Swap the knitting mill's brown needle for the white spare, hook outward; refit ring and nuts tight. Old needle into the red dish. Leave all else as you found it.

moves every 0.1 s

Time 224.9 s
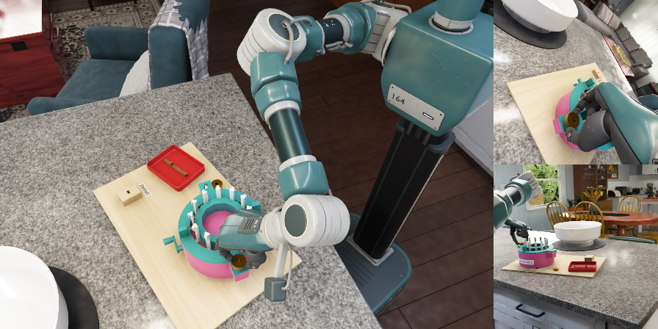C549 R497653327499600506407496537013t514528623i515568625m506545562r490543556l478542551e512584395

R501499500501467498500t500497500i500501500
R501500501501457497500t500498500i500501500
R501500502501450497500
R501500501501447497500
R501500501501447497500t500499501i500501500m500499505r500499502l500500502
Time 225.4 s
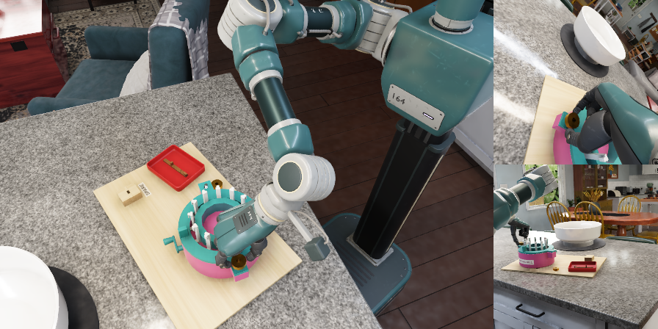C549 R497653327499600507408501462016t514526623i515569625m506545562r490543556l478542551e502579412

R500500500500447497500t501498501m500499506r500498506l500499503
R500500500500449497500t501498501i500501500m500500506r500499504l501497504
R500500500500460497500m500501504r500497504l501498505e489510524
R501499499500472498500m500501503r500498504l500500503
R502499498500486499500m500500502l500500503
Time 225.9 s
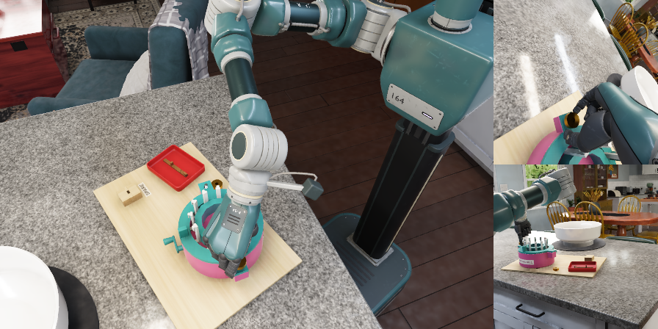C549 R496653327498600507461505408019t515523624i515571625m506545570r490539563l479540557e495583427

Rm500500502
Rm500500502r500501502
R501500501500500500500l500500501
hold
Rm500499501
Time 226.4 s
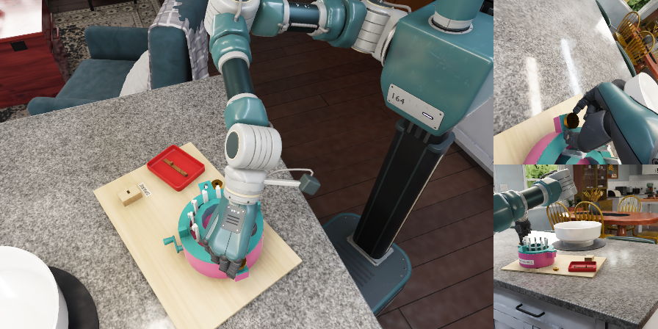C549 R496653327498600506465505407019t515523625i515571625m507544573r490540566l478539559e494584428

hold
Rm500499501
Rt500505500i500495500m500500501
hold
R502500500500502500500t500502500i500499500
R502500500500505500500t501506499i501495499m500500499r500500499l501500499
R502500500500514501500t501512497i502489497m500500497r500500497l501500497
